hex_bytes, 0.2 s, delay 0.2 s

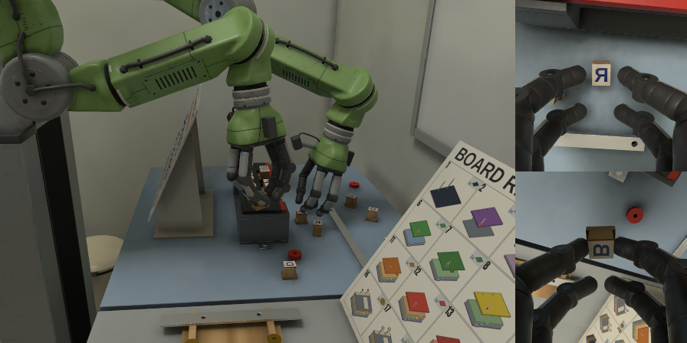R 18 294 664, 15 98 -9, 85 -8 51, 17, tips 18 -16 147, 18 17 147, -18 10 145, -18 -11 145. L 119 391 837, -29 96 -5, -16 0 99, 25, tips 19 21 147, 18 -20 147, -18 -20 147, -18 20 147. Base. Camera 434, 1 36 93, 100 -2 0

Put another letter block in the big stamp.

A3D8D47C88357E29AAFC08008008008007E27F48007EA7FB80081E7F97F77FF8037FC80B809CDC800800800800800800800800800800800800800800800
